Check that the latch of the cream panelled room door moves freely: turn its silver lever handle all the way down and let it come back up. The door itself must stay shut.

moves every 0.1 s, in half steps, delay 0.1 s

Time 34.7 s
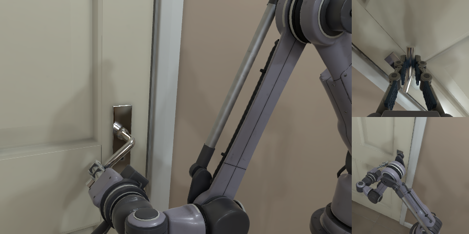C516 R469566382456512589430433474015

R510508508506500490500
R500500500499500502500
hold
R500500500498502499500
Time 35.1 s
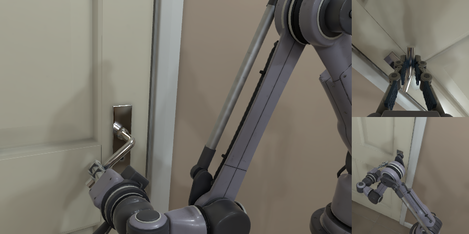C516 R469566382455511589431433473015

R502502501
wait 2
R497492498491502511500
R492482493482502524500
R490478492479500530500
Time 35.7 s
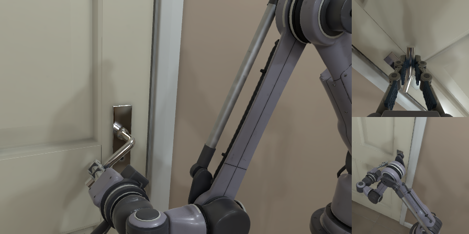C516 R468564381454513588437425478015

R491478495479500530500
R491476495479500530500
R493476496479500530500
R493476496479500530500
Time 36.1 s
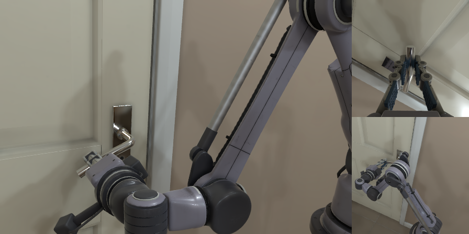C516 R466560380451515586454412489015

R495476497480500528500
R495480497483500523500
R497484498488500518500
R497488498491500511500
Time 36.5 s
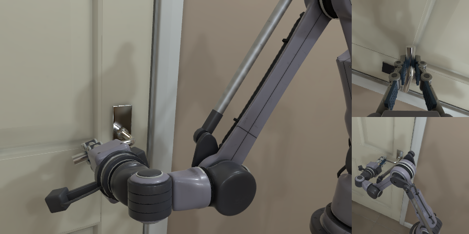C516 R465555380448517584473404503015

R497492501495500509500
R497494501497500505500
R497496501498500503540
R497498501499500502540
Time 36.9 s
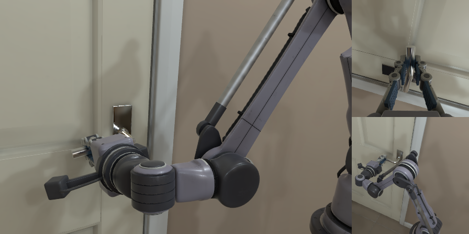C516 R465553380447517583478403506015

R497498501499500502540
R500498500500500500531
R500500500
hold
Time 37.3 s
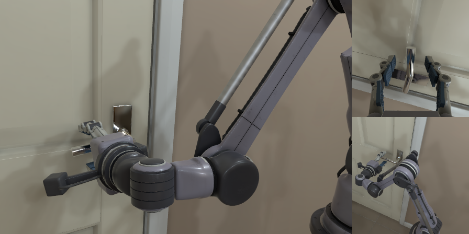C516 R465553380447517583479403507065

hold
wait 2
R518494471
R538488441
R551484421
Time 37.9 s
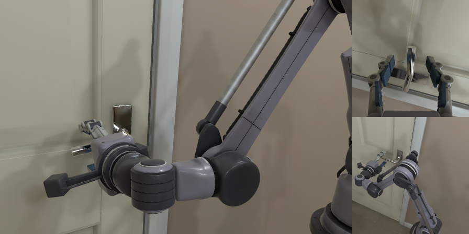C516 R469552374447517583479403507065

R555482414
R551482421
R543486435
R525492464
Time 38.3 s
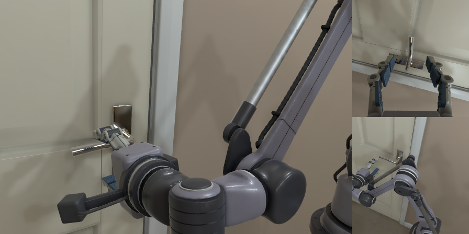C516 R479548358447517583479403507066

R507498488
hold
R500500500
hold
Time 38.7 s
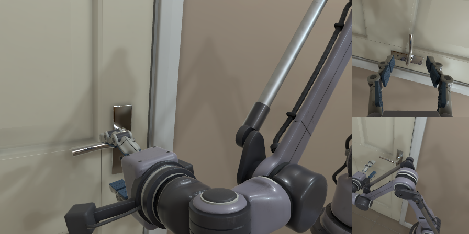C516 R481548355447517583479403507065

hold
hold
hold
hold
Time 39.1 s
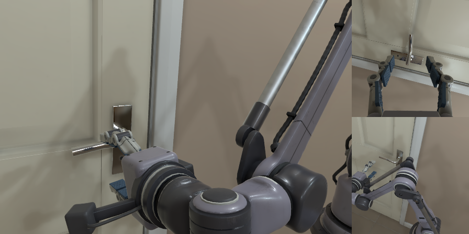C516 R481548355447517583479403507065

hold
hold
hold
hold
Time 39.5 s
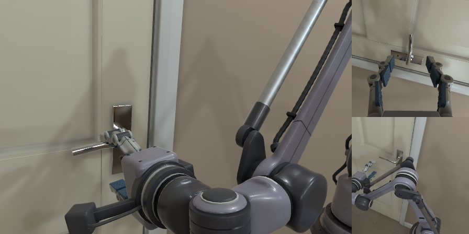C516 R481548355447517583479403507065

done
